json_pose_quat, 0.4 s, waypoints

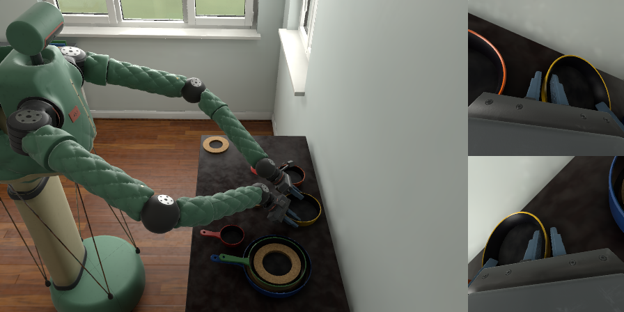R 1042 -285 26, 77 -23 -60, -45 -85 -26, 19. L 1087 -129 25, 77 -22 -60, -7 -96 26, 19. Camera 709 -1317 1267, 5 76 -65, 100 -5 2
{"right": {"position": [1.042, -0.285, 0.026], "rotation": [0.010, -0.851, 0.272, -0.448], "gripper": 0.019}, "left": {"position": [1.087, -0.129, 0.025], "rotation": [0.133, 0.894, 0.024, 0.427], "gripper": 0.019}}

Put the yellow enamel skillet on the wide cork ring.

{"right": {"position": [1.040, -0.285, 0.028], "rotation": [0.010, -0.851, 0.271, -0.449], "gripper": 0.000}, "left": {"position": [1.085, -0.129, 0.027], "gripper": 0.000}}
